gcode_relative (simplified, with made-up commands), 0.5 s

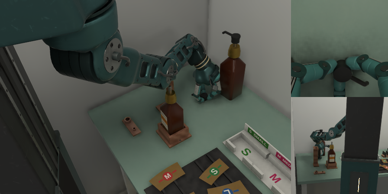R 440 364 17, 0 0 -100, -86 51 0, 16, tips 0 -13 150, 17 10 151, -14 8 151. Base. Camera 125 -483 872, 7 73 -68, 97 -19 -11

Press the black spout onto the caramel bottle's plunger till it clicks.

G91 G1 X0.1 Y-0.4 Z50.7 A0.0 B0.0 C0.0 S23.7
